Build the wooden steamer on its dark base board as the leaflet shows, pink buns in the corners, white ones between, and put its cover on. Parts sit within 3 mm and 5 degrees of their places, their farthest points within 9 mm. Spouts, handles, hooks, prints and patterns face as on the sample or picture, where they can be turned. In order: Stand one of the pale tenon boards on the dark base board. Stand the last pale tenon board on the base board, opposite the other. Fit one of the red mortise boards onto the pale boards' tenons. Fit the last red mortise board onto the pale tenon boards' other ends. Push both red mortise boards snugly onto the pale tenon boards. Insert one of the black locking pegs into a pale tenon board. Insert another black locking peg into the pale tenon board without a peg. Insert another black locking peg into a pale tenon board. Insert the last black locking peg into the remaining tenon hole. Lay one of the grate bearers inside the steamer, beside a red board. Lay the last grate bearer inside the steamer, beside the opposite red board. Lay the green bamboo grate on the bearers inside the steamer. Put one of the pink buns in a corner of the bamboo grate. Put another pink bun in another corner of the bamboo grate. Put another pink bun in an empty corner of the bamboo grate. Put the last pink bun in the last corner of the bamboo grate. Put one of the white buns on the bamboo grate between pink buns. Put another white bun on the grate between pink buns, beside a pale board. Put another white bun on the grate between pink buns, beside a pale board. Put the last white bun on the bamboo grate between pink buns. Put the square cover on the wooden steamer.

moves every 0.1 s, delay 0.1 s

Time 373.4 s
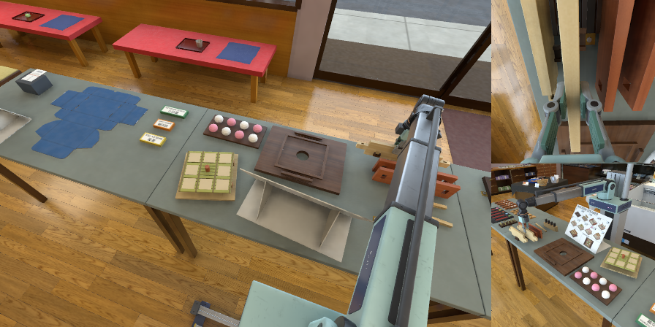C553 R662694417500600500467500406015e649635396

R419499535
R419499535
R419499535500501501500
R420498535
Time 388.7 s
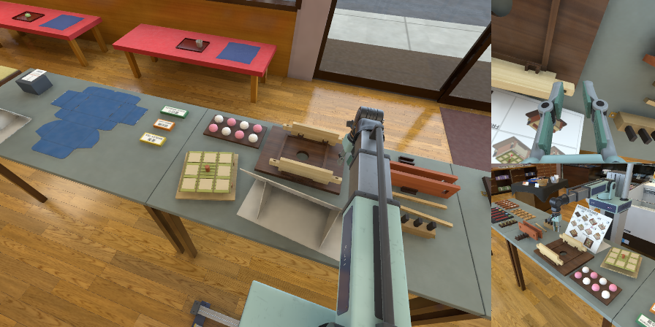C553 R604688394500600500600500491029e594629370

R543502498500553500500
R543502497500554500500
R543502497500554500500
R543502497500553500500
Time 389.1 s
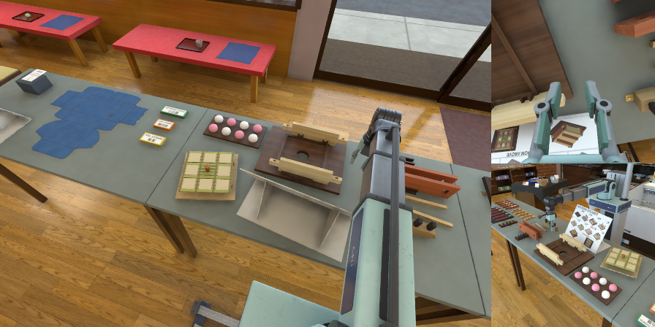C553 R618688393500600500577501436034e606630370

R543502498500553500500
R543502498500553500500
R544502498499553500500
R546503497499552500500
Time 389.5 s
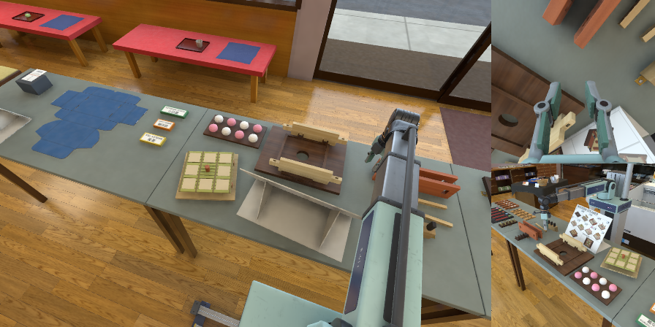C553 R632689392499600501528501404034e619630370

R551505497499548500500
R554507497500541499500
R547509497500528499500
R534510498
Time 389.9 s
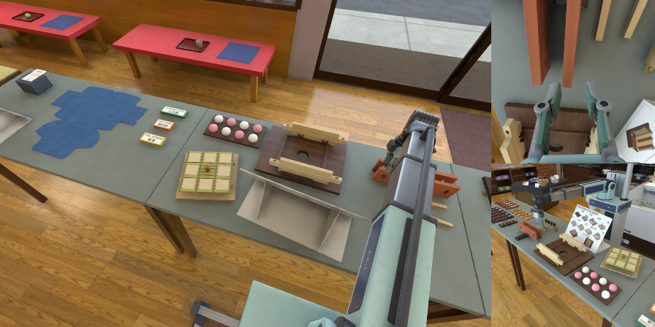C553 R648690391500600500476500403034e633632370

R519507499500506500500
R508504499
hold
hold
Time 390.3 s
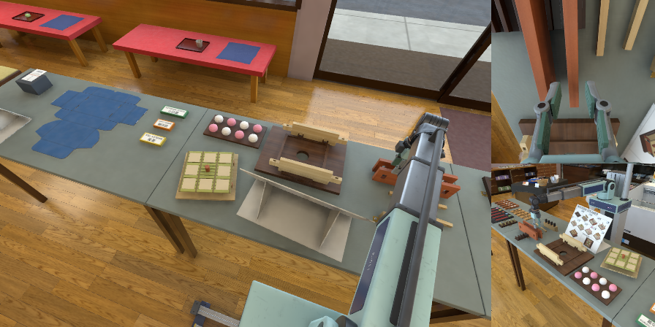C553 R655693391500600500468500405034e641634370

R500500500
hold
R502500499
R506501498
R515502495
R526503492
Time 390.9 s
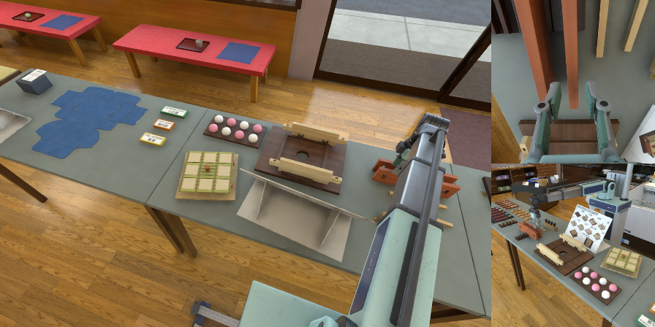C553 R656693390500600500468500405034e641634370

R537505488
R545509485
R546515485
R544523485
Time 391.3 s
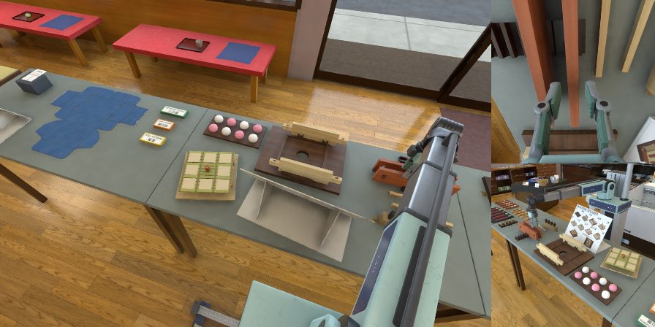C553 R667695386500600500468500405034e650635367

R535530488
R522535492
R511532496
R504525499
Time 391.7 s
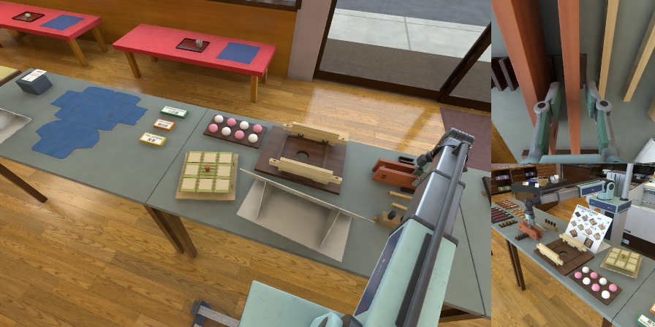C553 R678704383499600500468500405034e661643364

R501516500
hold
hold
hold
